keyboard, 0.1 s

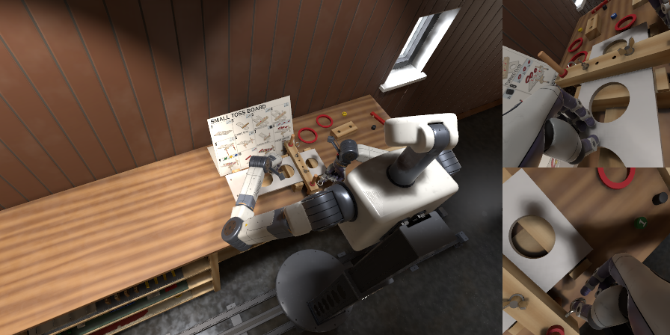R 413 1278 773, -59 71 -38, 60 71 37, 3, tips 17 35 124, 16 61 126, 6 44 74, -10 40 66, -21 40 59. L 186 1282 826, 7 99 9, -59 11 -80, 13, tips 16 -33 124, 21 -61 126, 4 -61 125, -13 -62 122, -27 -64 109. Base. Camera 1362, 5 84 55, 100 -6 0

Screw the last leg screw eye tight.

R> d4 r1 w3 i7 q9 j5 x1 thumb -1 -1 -1 index 0 1 0 L> z15
